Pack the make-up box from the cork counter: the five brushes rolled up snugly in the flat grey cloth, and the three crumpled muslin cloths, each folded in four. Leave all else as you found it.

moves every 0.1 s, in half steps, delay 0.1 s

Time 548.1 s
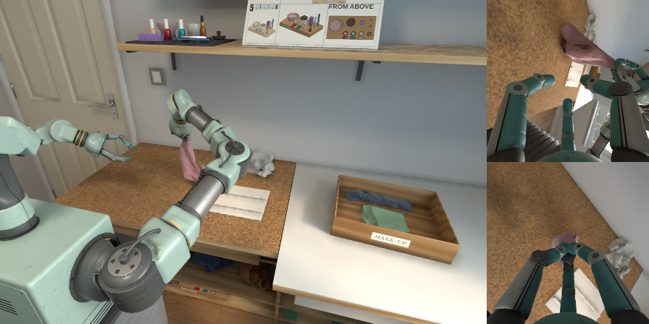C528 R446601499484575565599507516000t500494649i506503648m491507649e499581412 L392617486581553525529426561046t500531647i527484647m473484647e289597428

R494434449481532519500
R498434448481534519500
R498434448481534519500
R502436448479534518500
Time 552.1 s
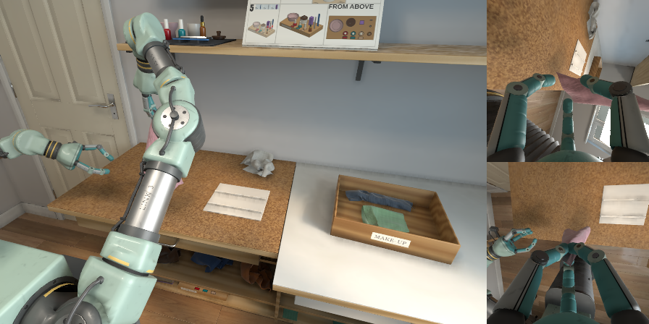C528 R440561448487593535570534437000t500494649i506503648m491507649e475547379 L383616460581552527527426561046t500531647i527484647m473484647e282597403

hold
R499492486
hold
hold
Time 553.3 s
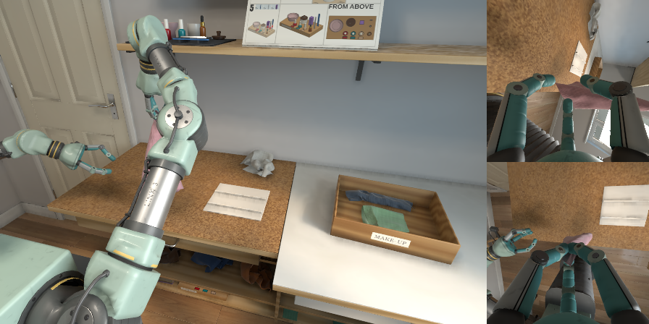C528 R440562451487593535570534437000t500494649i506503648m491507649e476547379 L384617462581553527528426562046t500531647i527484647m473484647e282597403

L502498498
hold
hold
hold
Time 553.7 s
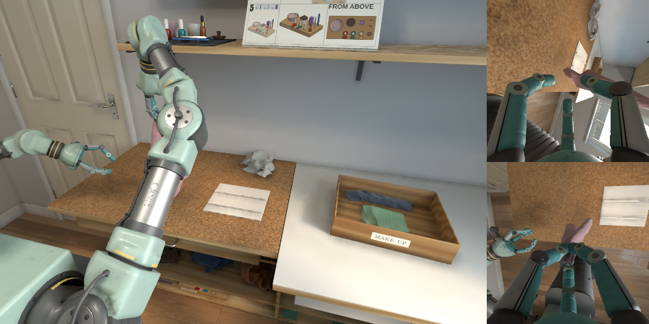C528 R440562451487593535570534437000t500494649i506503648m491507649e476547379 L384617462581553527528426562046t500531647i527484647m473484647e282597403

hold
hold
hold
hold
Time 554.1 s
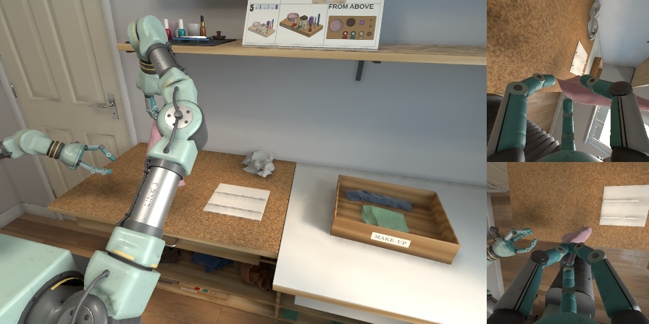C528 R440562451487593535570534437000t500494649i506503648m491507649e476547379 L384617462581553527528426562046t500531647i527484647m473484647e282597403

hold
hold
hold
hold
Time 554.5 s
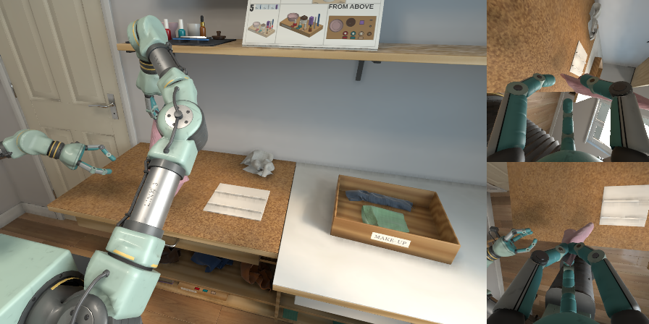C528 R440562451487593535570534437000t500494649i506503648m491507649e476547379 L384617462581553527528426562046t500531647i527484647m473484647e282597403

hold
hold
hold
hold
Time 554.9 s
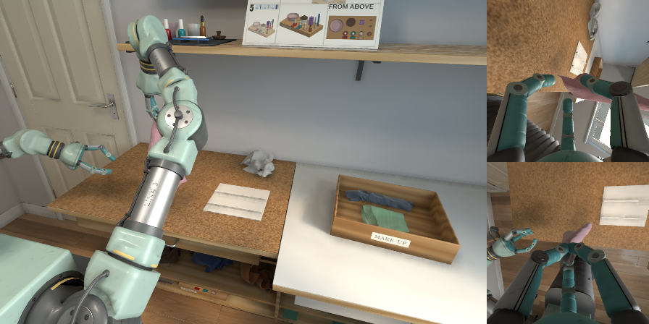C528 R440562451487593535570534437000t500494649i506503648m491507649e476547379 L384617462581553527528426562046t500531647i527484647m473484647e282597403

hold
hold
hold
hold
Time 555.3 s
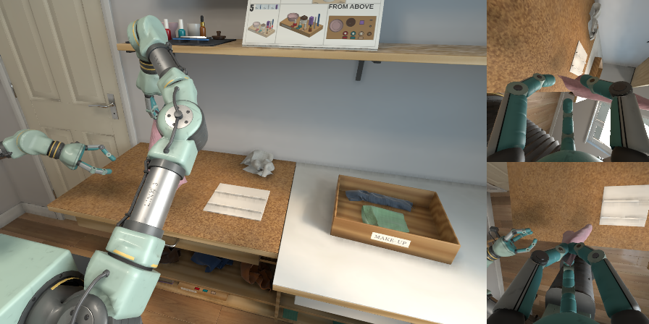C528 R440562451487593535570534437000t500494649i506503648m491507649e476547379 L384617462581553527528426562046t500531647i527484647m473484647e282597403

hold
hold
hold
hold
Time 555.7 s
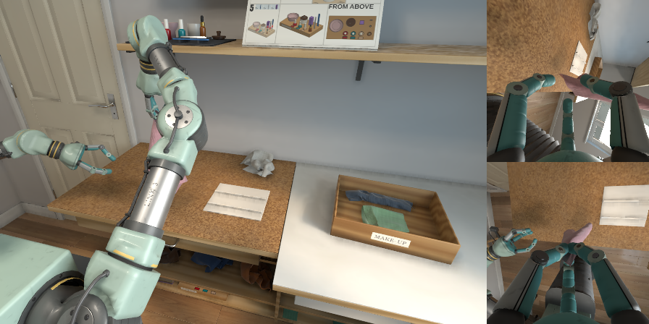C528 R440562451487593535570534437000t500494649i506503648m491507649e476547379 L384617462581553527528426562046t500531647i527484647m473484647e282597403

hold
hold
hold
hold
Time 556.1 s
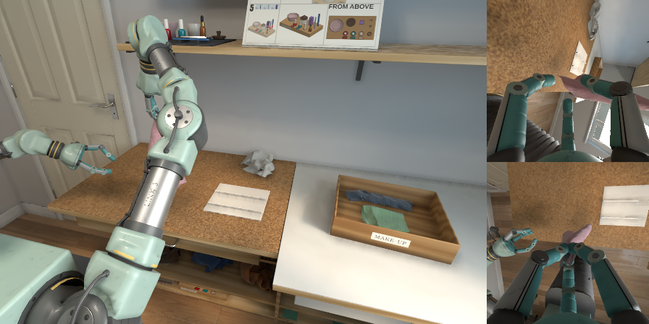C528 R440562451487593535570534437000t500494649i506503648m491507649e476547379 L384617462581553527528426562046t500531647i527484647m473484647e282597403

hold
hold
hold
hold
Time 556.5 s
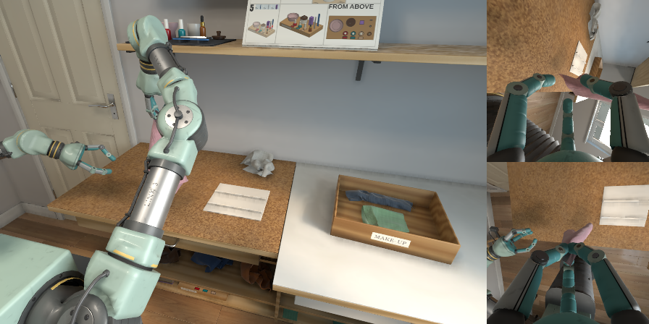C528 R440562451487593535570534437000t500494649i506503648m491507649e476547379 L384617462581553527528426562046t500531647i527484647m473484647e282597403

hold
hold
hold
hold
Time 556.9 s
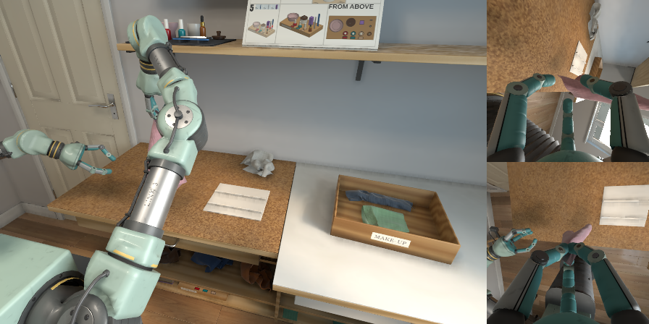C528 R440562451487593535570534437000t500494649i506503648m491507649e476547379 L384617462581553527528426562046t500531647i527484647m473484647e282597403

hold
hold
hold
hold
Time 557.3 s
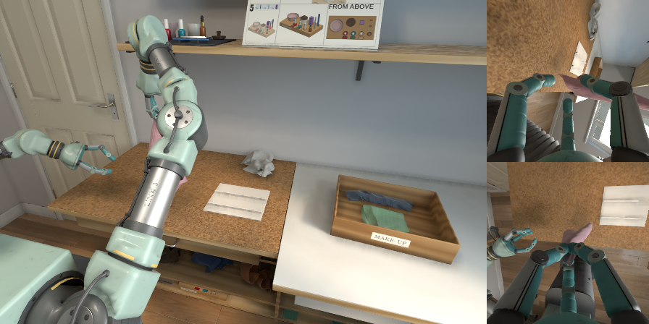C528 R440562451487593535570534437000t500494649i506503648m491507649e476547379 L384617462581553527528426562046t500531647i527484647m473484647e282597403

hold
hold
hold
hold
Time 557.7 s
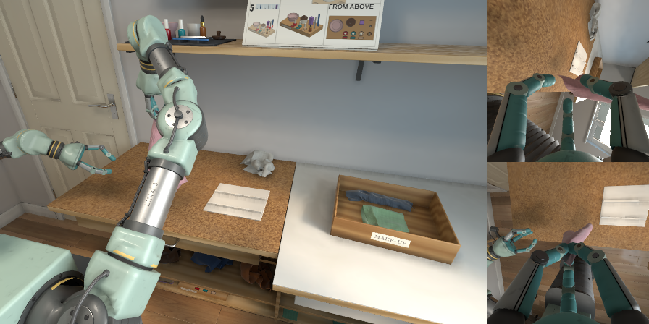C528 R440562451487593535570534437000t500494649i506503648m491507649e476547379 L384617462581553527528426562046t500531647i527484647m473484647e282597403

hold
hold
hold
hold
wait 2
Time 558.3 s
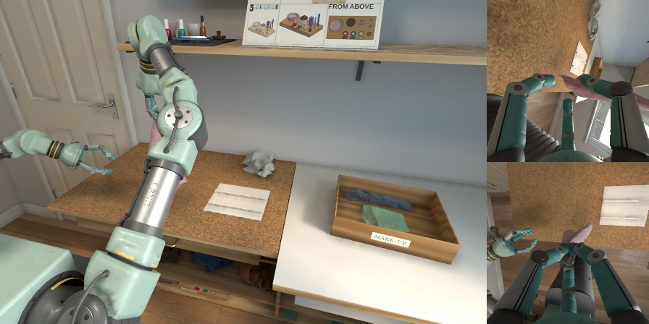C528 R440562451487593535570534437000t500494649i506503648m491507649e476547379 L384617462581553527528426562046t500531647i527484647m473484647e282597403

hold
R502498498500514504500 L504498496
R502498500497526508500 L508500495500502500500
R502498500497536512500 L511500493
R502498500497540514500 L511502493500502502500
R504498500497540514500 L511500493500502502500
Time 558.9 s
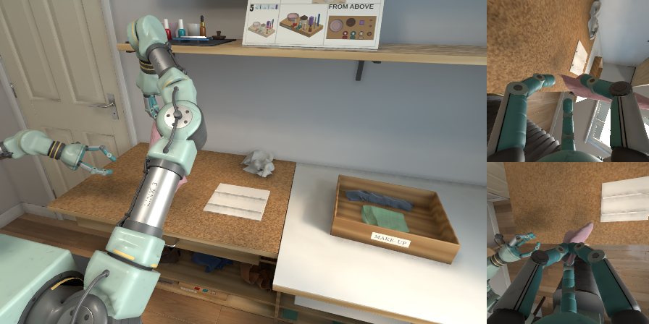C528 R440562451487593535560535428000t500494649i506503648m491507649e475547379 L385617462581553526528426562046t500531647i527484647m473484647e282597404

R504498502497540514500 L513500493
R504498502497540512500 L511500493
R502498502497540512500 L510502495500502500500
R502498500497540512500 L510502495
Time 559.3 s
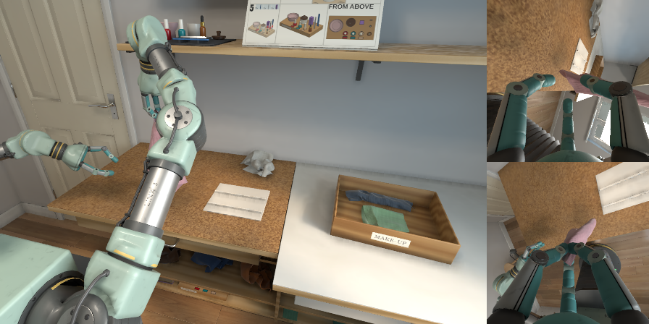C528 R440562453489593536535538414000t500494649i506503648m491507649e474548380 L387618461581553525529427562046t500531647i527484647m473484647e283597405

R502498500497538514500 L510500495500502502500
R502498500497538514500 L511500493500502502500
R504498500497540514500 L511500493
R502498500497540512500 L511500493
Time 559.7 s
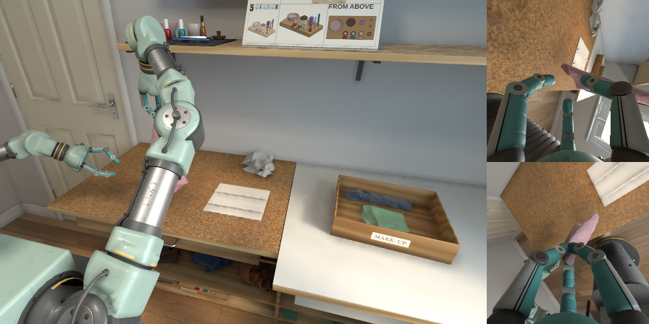C528 R441562453490592537511538408000t500494649i506503648m491507649e474548381 L388619461581554524531427561046t500531647i527484647m473484647e284597406

R502498502497540512500 L511500493500502500500
R502498502495538512500 L513500493
R502498502497540514500 L512502495500504502500
R504496500497540514500 L512502495
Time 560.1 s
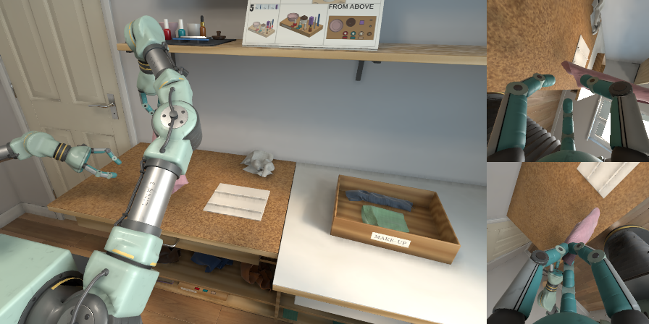C528 R441562454492593537489536407000t500494649i506503648m491507649e472548381 L390619460581554523531427561046t500531647i527484647m473484647e285597406

R504498500497540514500 L510502495
R504498500497540512500 L511500493
R502498500497538512500 L511500493500502500500
R502498500497538512500 L511500493
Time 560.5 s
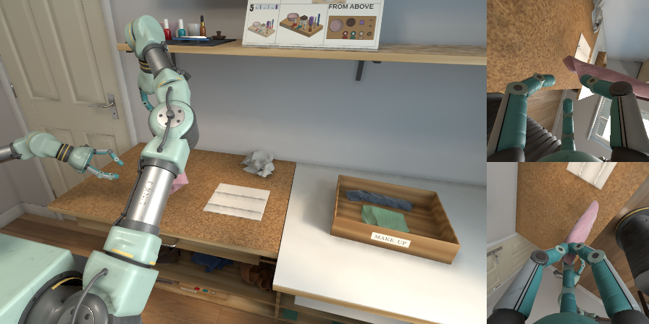C528 R441562455494593537464532412000t500494649i506503648m491507649e470548381 L391620459581555522533428561046t500531647i527484647m473484647e286597407

R502498502497540514500 L511500493500502502500
R502498502497540514500 L511500493500502502500
R504498502497540514500 L511500493
R502498500497538512500 L510500495500502500500
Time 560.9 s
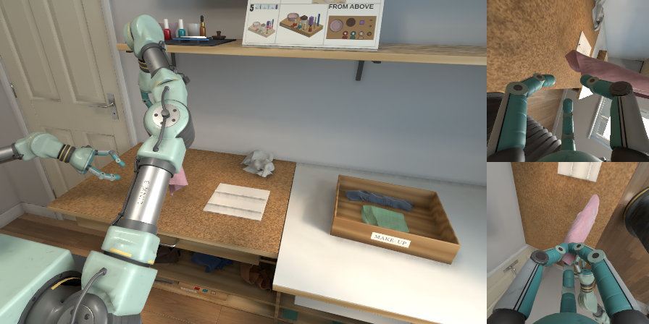C528 R441562456495593536442527423000t500494649i506503648m491507649e468548382 L393621459581555521534428561046t500531647i527484647m473484647e287597408

R502498500497540512500 L510502495
R502498500497540512500 L510500495500502502500
R504498500497538512500 L511500493
R502498500497526508500
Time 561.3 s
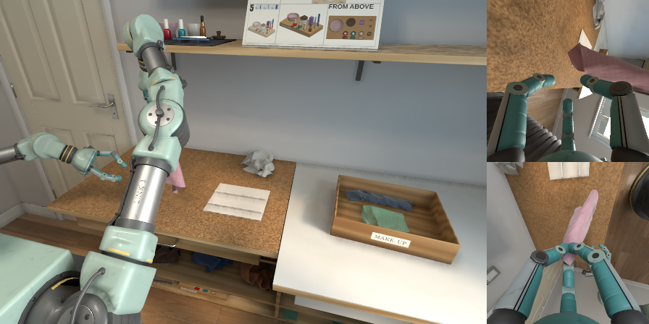C528 R441562457497594535421519441000t500494649i506503648m491507649e464547383 L395622458581556519535428560046t500531647i527484647m473484647e288597409

L504498494502502500500
R502498496500504502500 L502498496
hold
hold
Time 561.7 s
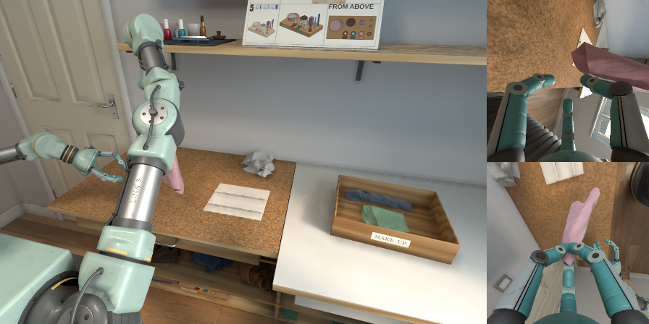C528 R441562457497594534416517448000t500494649i506503648m491507649e463547383 L395622458581556519536428560046t500531647i527484647m473484647e288597409

hold
hold
hold
hold
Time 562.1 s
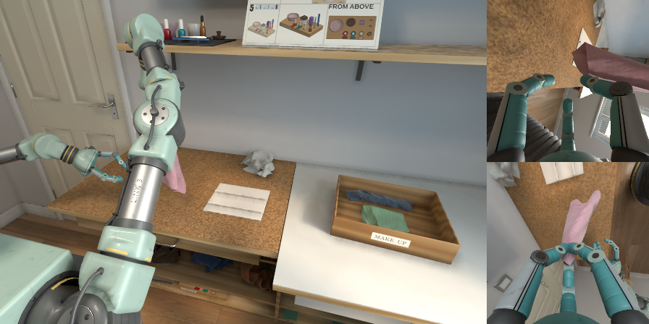C528 R442562457497594534416516448000t500494649i506503648m491507649e463547383 L395622458581556519536428559046t500531647i527484647m473484647e288597409

hold
hold
hold
hold
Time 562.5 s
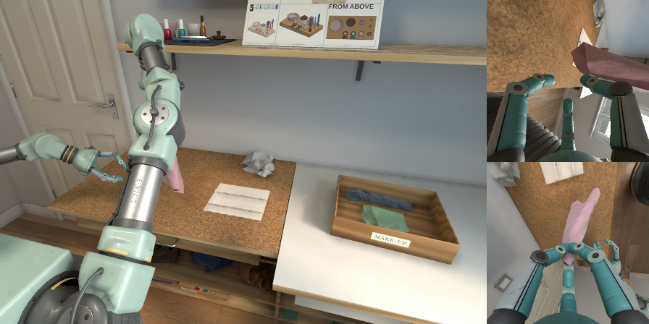C528 R442562457497594534416516448000t500494649i506503648m491507649e463547383 L395622458581556519536428560046t500531647i527484647m473484647e288597409

hold
hold
hold
hold
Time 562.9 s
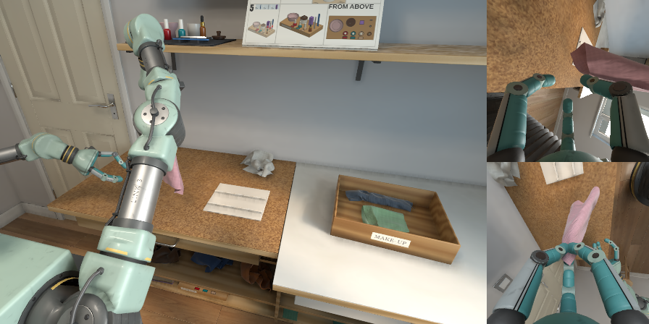C528 R442562457497594534416516448000t500494649i506503648m491507649e463547383 L395622458581556519536428560046t500531647i527484647m473484647e288597409

hold
hold
hold
hold
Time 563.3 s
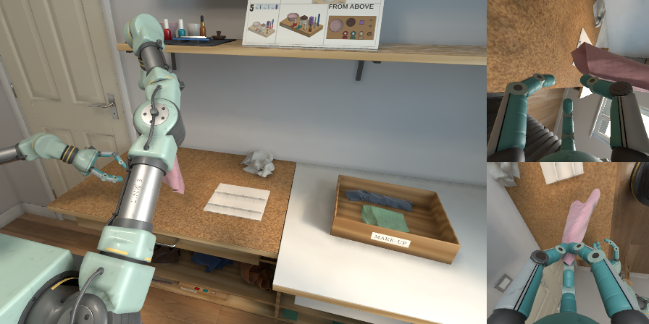C528 R442562457497594534416516448000t500494649i506503648m491507649e463547383 L395622458581556519536428560046t500531647i527484647m473484647e288597409

hold
hold
hold
hold
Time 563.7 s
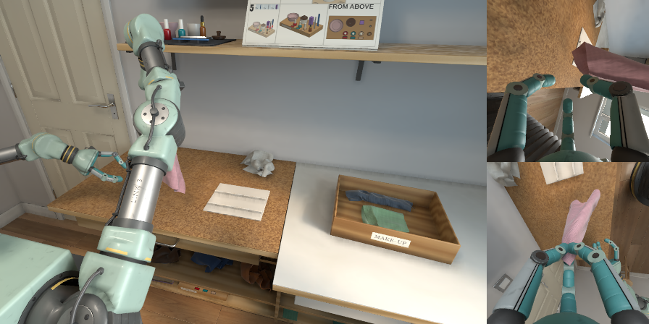C528 R442562457497594534416516448000t500494649i506503648m491507649e463547383 L395622458581556519536428559046t500531647i527484647m473484647e288597409

hold
hold
hold
hold
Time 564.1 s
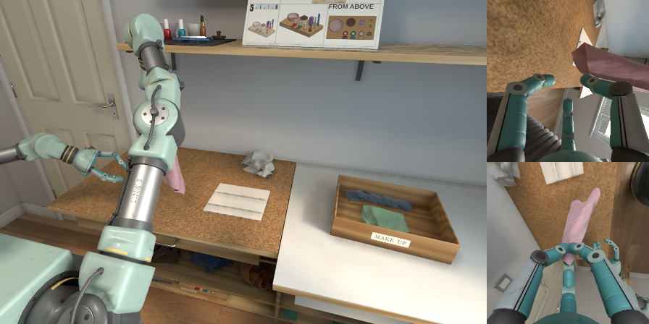C528 R442562457497594534416516448000t500494649i506503648m491507649e463547383 L395622458581556519536428559046t500531647i527484647m473484647e288597409

hold
hold
hold
hold
R502500496506498506500
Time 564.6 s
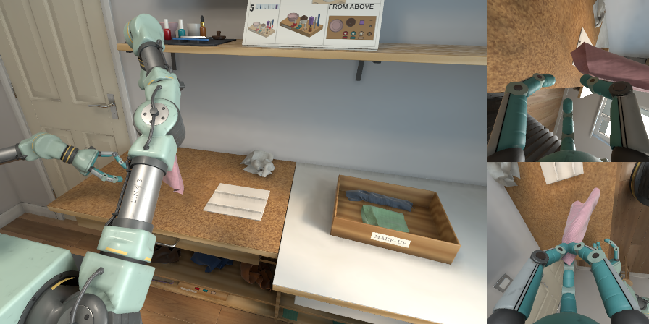C528 R442562457497594534416516448000t500494649i506503648m491507649e463547383 L395622458581556519536428559046t500531647i527484647m473484647e288597409

R502502496511496515500e551530514
R504502498514494521500
R506500498516494521500
R504500498516494521500
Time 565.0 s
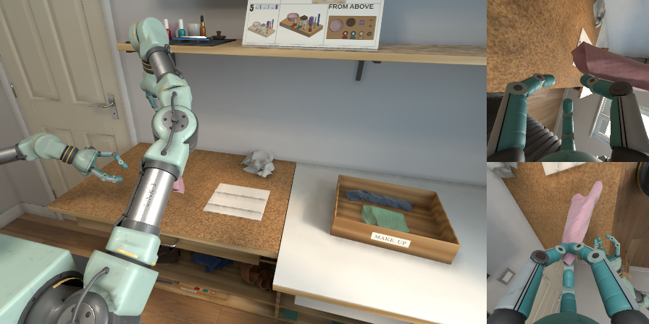C528 R442562458489591540416513447000t500494649i506503648m491507649e470551384 L395622458581556519536428560046t500531647i527484647m473484647e288597409

R500500498516494521500
R500500498514492521500
R502500498514492521500
R504500498514494521500
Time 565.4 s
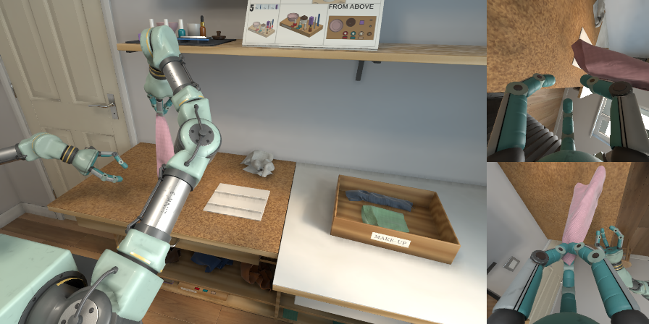C528 R441562459474584548417507444000t500494649i506503648m491507649e483560385 L395622458581556519536428559046t500531647i527484647m473484647e288597409

R504502498516494521500
R504500500516494521500
R504500500516494521500
R502500500514494521500
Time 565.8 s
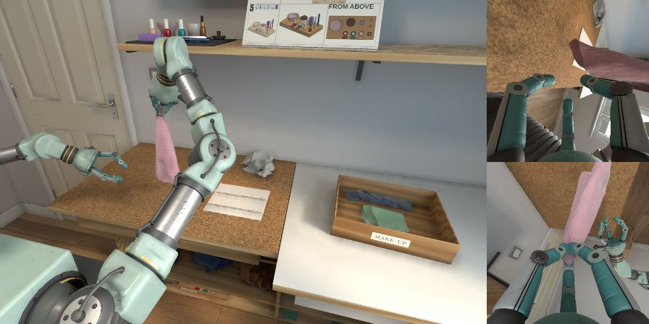C528 R441563459464576554419503442000t500494649i506503648m491507649e488567386 L395622458581556519536428559046t500531647i527484647m473484647e288597409

R502502498514494521500
R502502498514494521500
R502502500514494521500
R504500500511496515500
